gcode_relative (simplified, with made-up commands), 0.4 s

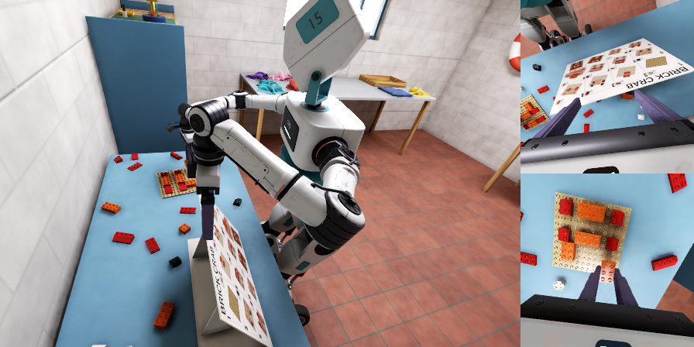R 528 -260 830, 0 0 -100, 35 -94 0, 30. L 420 339 1070, 0 0 -100, 0 100 0, 128. Base. Camera 407 799 1533, -18 -80 -58, -98 14 12

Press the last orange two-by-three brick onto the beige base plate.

T1 G91 G1 X11.4 Y17.3 Z-14.1 A0.2 B0.4 C-1.4 S0.0
